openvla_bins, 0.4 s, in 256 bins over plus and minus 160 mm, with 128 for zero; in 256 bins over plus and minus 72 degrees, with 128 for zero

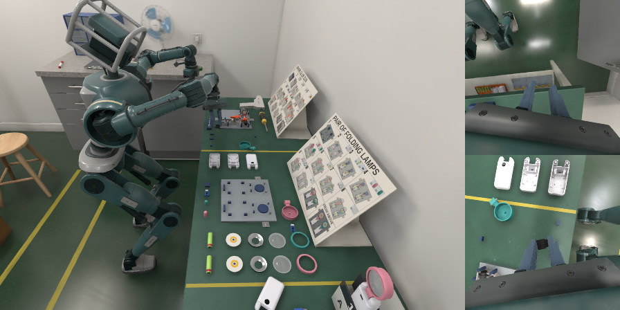R -75 -154 1187, 12 96 26, -92 21 -34, 22. L -246 -410 1462, -4 79 61, 30 -57 76, 27. Base. Camera 695, 4 -79 -61

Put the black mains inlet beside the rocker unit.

128 128 128 128 128 128 38 128 128 128 128 128 128 63 132 184 120
